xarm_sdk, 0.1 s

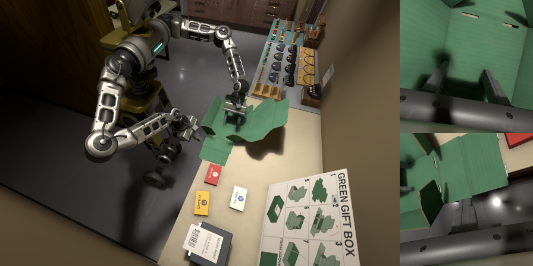R 371 -195 872, 51 20 -83, -5 -96 -27, 0. L 496 -20 838, -3 -40 -92, -100 7 0, 60. Base. Camera 524 -701 1574, -18 60 -78, 95 31 2
right.set_servo_cartesian([370.7, -194.5, 871.8, -162.3, -29.0, -11.9])
right.set_gripper_position(0)
left.set_servo_cartesian([496.5, -20.3, 837.7, -179.9, -23.4, -93.9])
left.set_gripper_position(463)
base.move(0.0, 0.0, 0.0)

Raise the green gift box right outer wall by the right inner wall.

right.set_servo_cartesian([371.6, -201.5, 831.1, -164.0, -37.0, -13.0])
right.set_gripper_position(1)
left.set_servo_cartesian([494.4, -19.9, 831.0, -180.1, -23.2, -93.8])
left.set_gripper_position(465)
